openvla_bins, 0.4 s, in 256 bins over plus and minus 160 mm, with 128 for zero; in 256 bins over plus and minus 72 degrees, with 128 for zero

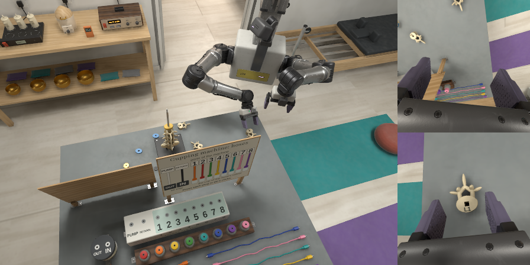R 308 -48 1464, 23 94 24, -93 28 -24, 62. L 361 -121 1133, -5 54 84, 98 18 -5, 94. Base. Camera 1258, 5 -54 -84

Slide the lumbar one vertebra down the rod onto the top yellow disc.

128 137 135 129 128 127 169 128 128 128 128 128 128 255 128 128 128
